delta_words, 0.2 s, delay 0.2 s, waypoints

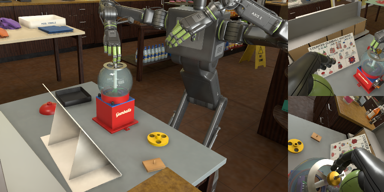R -117 383 1199, 0 100 -1, 22 -1 -97, 31, tips 15 24 124, 24 69 125, 6 70 126, -10 41 59, -22 40 54. L 155 232 1017, -23 86 45, 89 0 46, 96, tips 15 12 123, 21 -106 124, 4 -106 125, -13 -107 122, -28 -104 102. Base. Camera 722, 2 43 90, 100 -5 0

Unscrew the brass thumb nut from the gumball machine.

R near 1 tipaway 1 cw 39 tipright 1 close 1t500500500i500500500m501500500r501498504l500499505 L down 1 near 2 tipaway 0 B500500500
